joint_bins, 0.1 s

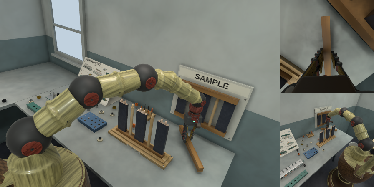R joints 32 56 19 47 1 57 -66, 703 -423 50, 1 0 -100, 54 -84 0, 25. Torso joints 246. Base. Camera -231 -486 812, 80 35 -48, 44 -89 9

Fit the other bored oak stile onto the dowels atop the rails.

129 115 131 139 128 127 127 1 128 128 128 128
